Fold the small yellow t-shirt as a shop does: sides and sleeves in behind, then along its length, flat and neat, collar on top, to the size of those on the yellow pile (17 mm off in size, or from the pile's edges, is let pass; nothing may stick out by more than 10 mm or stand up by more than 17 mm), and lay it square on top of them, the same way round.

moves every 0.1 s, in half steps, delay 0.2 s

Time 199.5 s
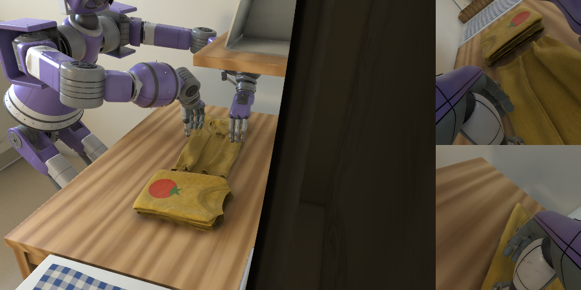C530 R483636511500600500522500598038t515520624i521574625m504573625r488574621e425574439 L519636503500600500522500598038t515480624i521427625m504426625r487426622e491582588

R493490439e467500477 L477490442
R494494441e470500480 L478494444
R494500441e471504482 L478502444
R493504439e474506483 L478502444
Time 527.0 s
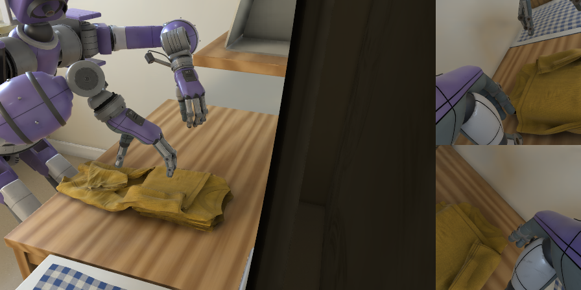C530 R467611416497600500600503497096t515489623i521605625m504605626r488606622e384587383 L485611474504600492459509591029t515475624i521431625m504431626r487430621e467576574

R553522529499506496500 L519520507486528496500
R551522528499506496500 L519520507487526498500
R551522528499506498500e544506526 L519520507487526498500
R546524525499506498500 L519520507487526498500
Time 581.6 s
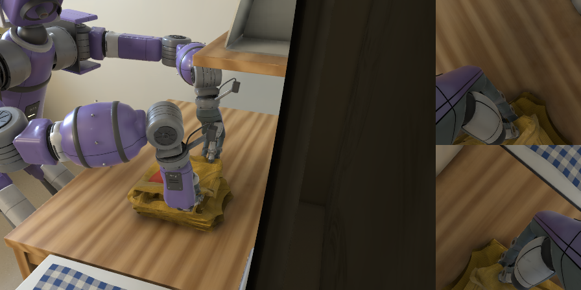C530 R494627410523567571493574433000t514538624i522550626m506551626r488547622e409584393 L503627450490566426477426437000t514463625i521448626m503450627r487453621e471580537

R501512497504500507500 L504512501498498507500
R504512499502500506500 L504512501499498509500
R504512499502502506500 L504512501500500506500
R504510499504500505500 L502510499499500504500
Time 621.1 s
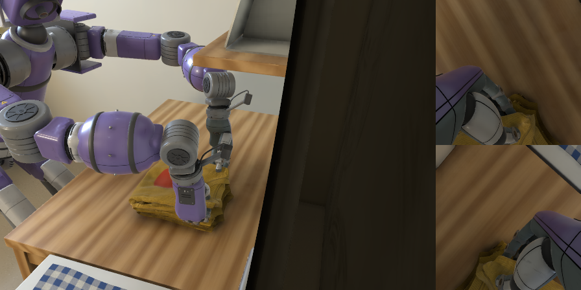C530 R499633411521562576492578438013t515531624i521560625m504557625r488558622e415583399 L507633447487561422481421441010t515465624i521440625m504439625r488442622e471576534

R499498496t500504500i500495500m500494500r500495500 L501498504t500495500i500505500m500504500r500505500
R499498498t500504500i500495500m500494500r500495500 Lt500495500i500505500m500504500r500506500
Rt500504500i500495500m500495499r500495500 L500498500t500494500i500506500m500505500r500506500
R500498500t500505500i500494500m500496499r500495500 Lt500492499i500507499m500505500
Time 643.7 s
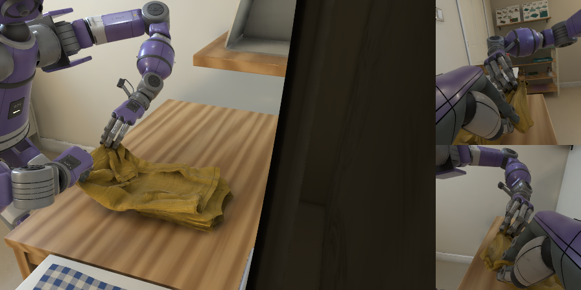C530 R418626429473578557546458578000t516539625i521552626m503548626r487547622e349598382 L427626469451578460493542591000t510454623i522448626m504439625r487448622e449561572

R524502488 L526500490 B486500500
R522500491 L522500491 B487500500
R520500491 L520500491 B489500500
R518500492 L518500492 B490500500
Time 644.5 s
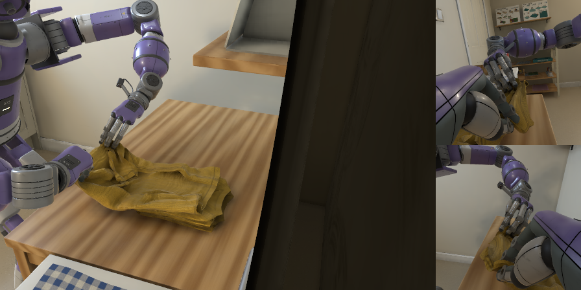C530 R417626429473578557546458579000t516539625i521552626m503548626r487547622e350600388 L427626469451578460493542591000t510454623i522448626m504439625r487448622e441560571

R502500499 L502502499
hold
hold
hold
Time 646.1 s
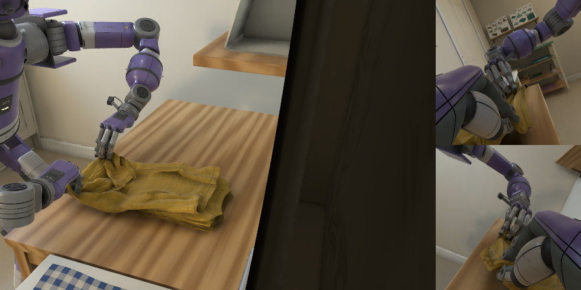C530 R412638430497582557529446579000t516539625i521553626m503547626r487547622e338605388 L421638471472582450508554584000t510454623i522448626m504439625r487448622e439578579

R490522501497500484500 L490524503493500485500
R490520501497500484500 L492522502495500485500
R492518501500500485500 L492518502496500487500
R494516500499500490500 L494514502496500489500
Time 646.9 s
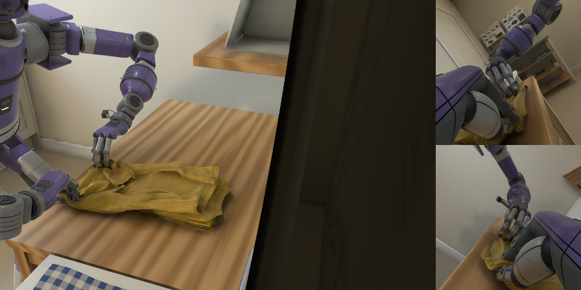C530 R409646430513582556519443580000t517539625i521553626m503547626r487547622e331607389 L419646471487582444518557580000t510454623i522448626m504439625r487448622e435590584

hold
hold
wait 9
R500500500487500504500 L499500498516500497500
R501500502471500507500t503532484i498480491m502493495r500504500 L497500497529500493500t509474486i497519491m500508497r500499500
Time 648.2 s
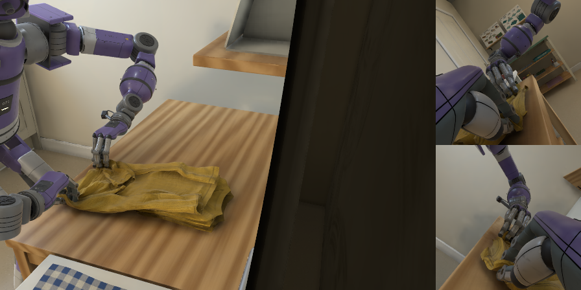C530 R409646430513582555519443580000t517539625i521553626m503547626r487547622e331606388 L419646471487582444518557580000t510454623i522448626m504439625r487448622e435590584

R501498502465500509500t500512494i499497497m501507499r500511501 L499498496535500491500t506495497i499500499m500500499r500492500
R500498500465500509500t498491499i499508498m500517500r499520501 L499498496537500492500t505516501i499487499m500493500r500485500
R500498500471500507500t498485500i500516500m499520500r500515500 L501500497529500493500t505522502i499483501m500492501r501487499
R500498500478500505500t498482500i500517499m499517499 L502500499521500493500t506524502i499482499m500492501r501491499
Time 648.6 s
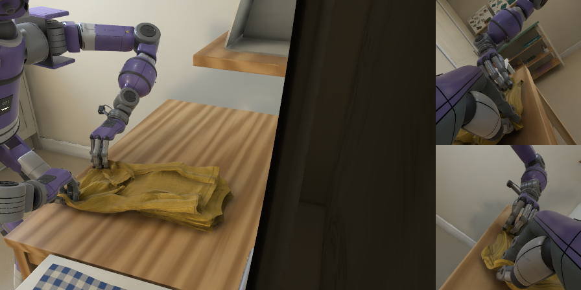C530 R409646430509592538521461590000t517540624i521555626m505552625r487553622e332602387 L419646471491592462520539590000t510454622i522446626m504438625r487444622e442572572

R500498500486500502500t499488501i500512500m500509500r501507499 L501498502516500497500t502514501i499491499m500496501r500494500
R499500498488500502500t500496500i500503499m500502500 L500498500512500498500i500498499m500499500r500496500
R499500498490500503500i500499500r500504500 L500500500510500497500i500502500
R500500500492500502500t500501500 L501500502508500498500t499499500
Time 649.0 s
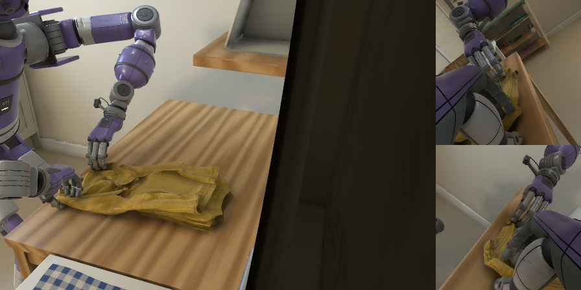C530 R409646429506597524522476595033t515523624i521571625m504571625r488567622e332600386 L419646472494597476521524595033t516477624i521429625m504430626r487432622e443561563

R500500500t500501500 L501500502506502498500m500501500
R499500498496500501500 L501500502504500499500t499498500
L500500500502500499500
R500498500 Lt500499500
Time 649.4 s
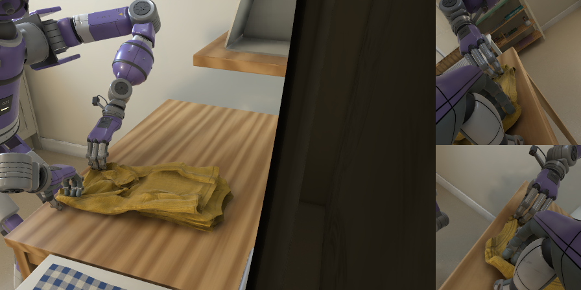C530 R409646429504598519522481596031t515524624i521570625m504570625r488570622e333599386 L419646472496598482522519596031t515477624i521431625m504430625r488430621e443557560

R500494500 L500494500502500499500
R500486500 L500486500
R500476500498500501500 L500476500502500499500
R500470500496500501500e503482495 L500470500
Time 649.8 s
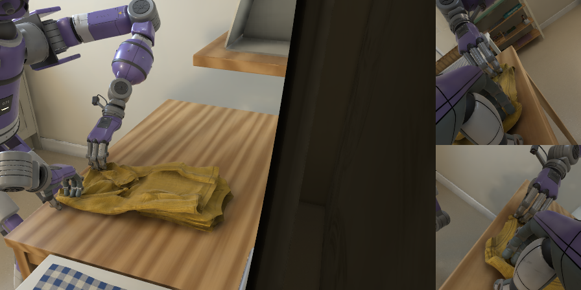C530 R409645429504598518522482596031t515524624i521570625m504570625r488570622e333599386 L419645472496598483522518596030t515476624i521431625m504431626r488430621e442555559

R500468500 L499468498504500499500
R500468500496500501500 L499468498
R500470500494502502500 L500470500506498500500
R501472497494506502500 L501472504506494500500
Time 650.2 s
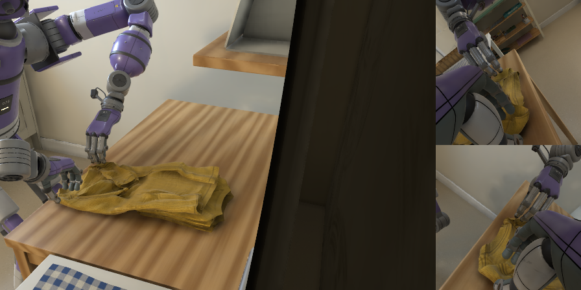C530 R409639428503599516522484596031t515524624i521570625m504570625r488570622e333595385 L419639472497599485522516596030t515476624i521431625m504431626r488430621e440546557

R502472493494510502500 L503470503508490498500
R501468491492514502500 L506470506510486497500
R502468487490518503500 L507468508510482499500
R503470484489520504500 L507468510510480499500
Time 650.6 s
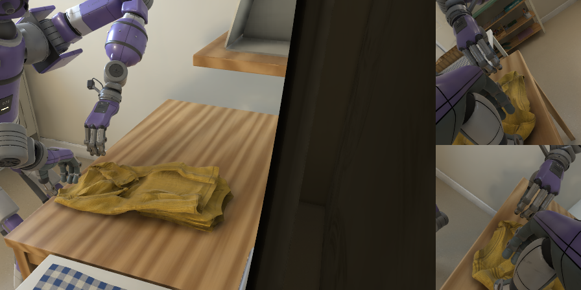C530 R409632427503599510528489595031t515524624i521570625m504570625r488570622e333592384 L420632473498599490517510598030t515476624i521431625m504431626r488430621e435535555

R503470484490522503500 L509472510510478499500e466452492
R501474485490522503500 L512474505510478499500e485482511
R503474484491522505500 L509474510511478501500e500506534
R505472484489524506500 L509472516513476502500e500504534
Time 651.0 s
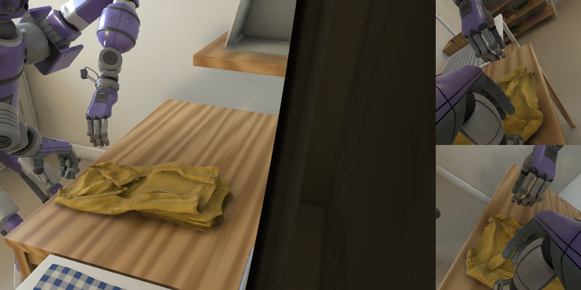C530 R410626424501600503543497590031t515524624i521570625m504570625r488570622e331589383 L422626475500600497501503600030t515476624i521431625m504431626r488430621e429527554

R504470480490528507500 L512472517513472502500e495498525
R503470476490530507500 L513470515513470502500e497500522
R505474477490530507500 L513472513514470504500e500504519
R506474479490530507500 L513474513514470504500e499502515
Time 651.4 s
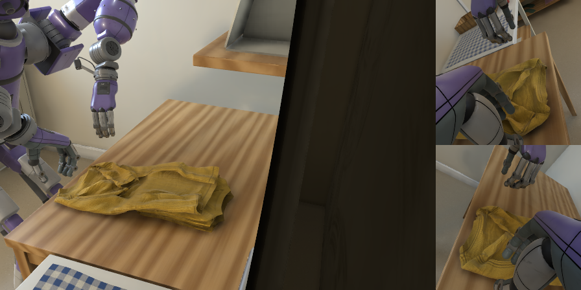C530 R410620419496600495559506580031t515524624i521570625m504570625r488570622e331585382 L424620479499600506482494598030t515476624i521431625m504431626r488430621e429527561

R505476482492526509500 L513478513511474503500e500504513
R505478482492524509500 L512478511509476503500e502508514
R505482484494522508500 L510480511508478504500e504508511
R504484486496518506500 L509484510508480504500e502506508
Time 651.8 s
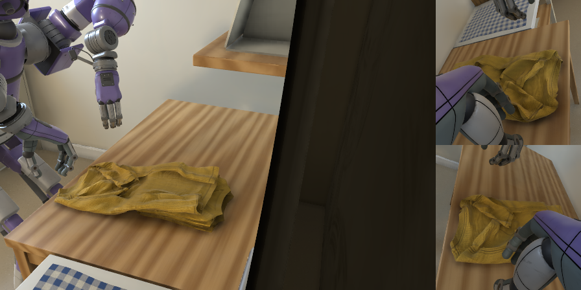C530 R411614415488599490574515565031t515524624i521570625m504570625r488570622e333583382 L427614482494599515462484591030t515476624i521431625m504431626r488430621e429529564

R503488489495514504500 L508488506505486503500e503506503
R501492491497510503500 L506492504504490501500e505508503
R501496496499506503500 L503496503503494501500e505508503
hold
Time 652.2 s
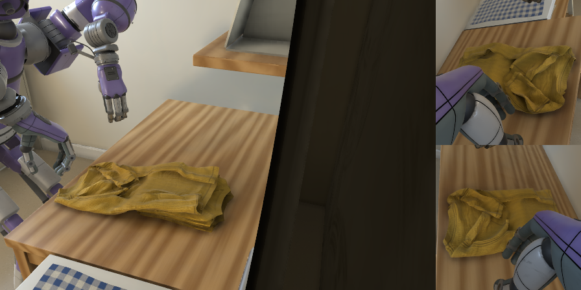C530 R412611412483598488581521554031t515524624i521570625m504570625r488570622e335582382 L428611484489598518451479585030t515476624i521431625m504431626r488430621e429530566

R500500500
hold
hold
L501500497500502500500
L500502494500504500500e510514499
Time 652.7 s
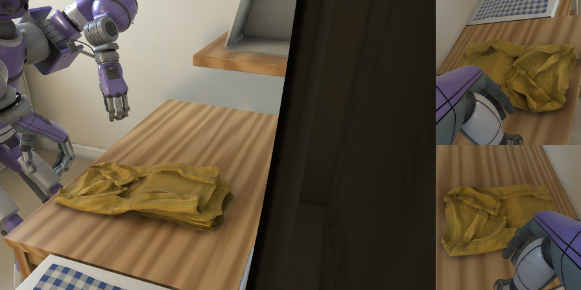C530 R412611411482598488582522553031t515524624i521570625m504570625r488570622e335582382 L428611484488598519449478583030t515476624i521431625m504431626r488430621e430531566

L503504489500508500500e516522497
L506506486500512500500e517524493
L506508479500516500500e520530489
L505510475499520498500e524536488
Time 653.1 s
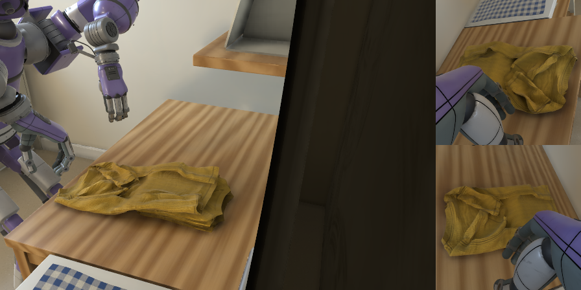C530 R412611411482598488582522553031t515524624i521570625m504570625r488570622e335582382 L429611482489598519453478586030t515476624i521431625m504431626r488430621e433534565

L506512473499524498500e525540486
L509512470498526501500e524542482
L510514467498528501500e520536477
L509516463498530501500
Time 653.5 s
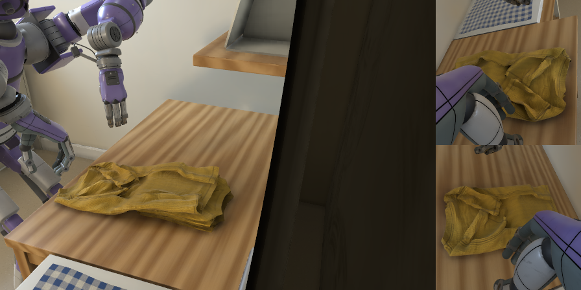C530 R412611411482598488582522553031t515524624i521570625m504570625r488570622e335582382 L430613477493598520467479592030t515476624i521431625m504431626r488430621e438543561

L509516462498530501500
L510518459497532499500
L510518459497534499500
L511518461498534501500
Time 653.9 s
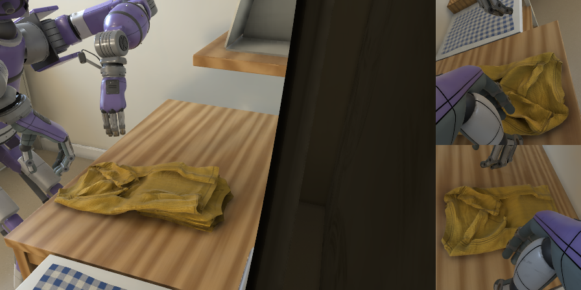C530 R412611411482598488582522553031t515524624i521570625m504570625r488570622e335582382 L433617469497598520489480597030t515476624i521431625m504431626r488430621e441549554

L512520460498534501500
L511520461497534499500
L509520462497534499500
L509522462500534500500e502528453
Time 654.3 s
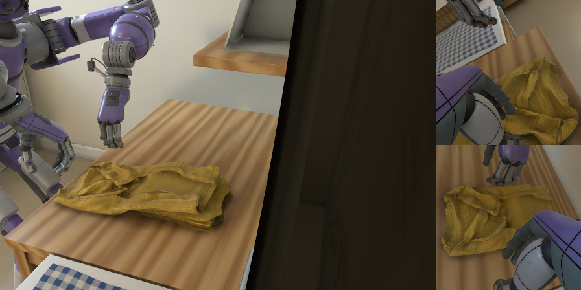C530 R412611411482598488582522553031t515524624i521570625m504570625r488570622e335582382 L435621460502598519514481597030t515476624i521431625m504431626r488430621e443557546

L510522465500532500500
L509520468498530501500
L507520470498528501500
L506522473499528498500
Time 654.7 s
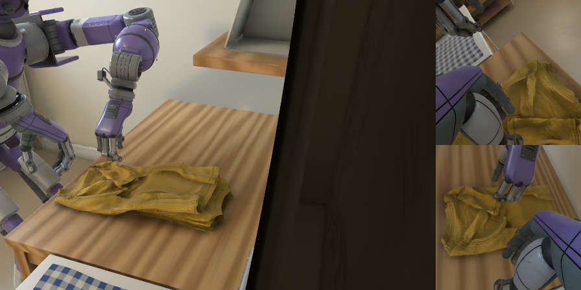C530 R412611411482598488582522553031t515524624i521570625m504570625r488570622e335582382 L438625452507598518538481591030t515476624i521431625m504431626r488430621e444563536

L505522477499524498500
L504522480498520501500
L503520484498518501500
L501520491500514500500
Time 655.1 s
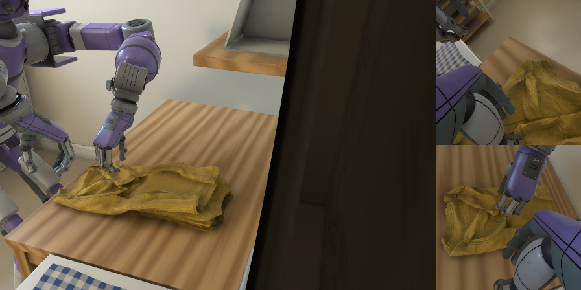C530 R412611411482598488582522553031t515524624i521570625m504570625r488570622e335582382 L439630446510598515555482582030t515476624i521431625m504431626r488430621e443570529

L498522494500510500500
L499524496500510500500
L497526497499510498500
L497528497499508498500e498512492
